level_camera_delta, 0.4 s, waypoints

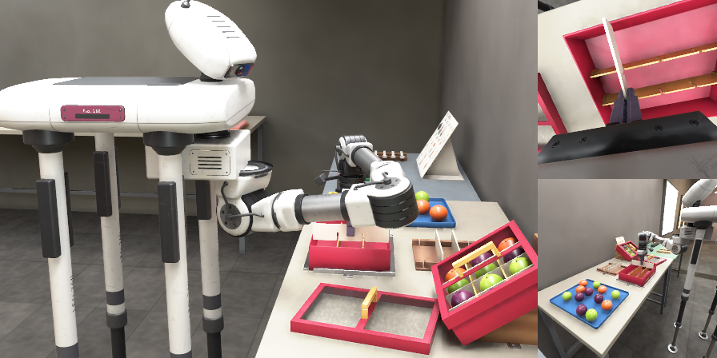R 211 540 1629, 0 100 0, 16 0 99, 2. Base. Camera 1481, 0 24 97, 100 1 0

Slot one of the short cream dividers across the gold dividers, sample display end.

R500520500500500500498 B501500500
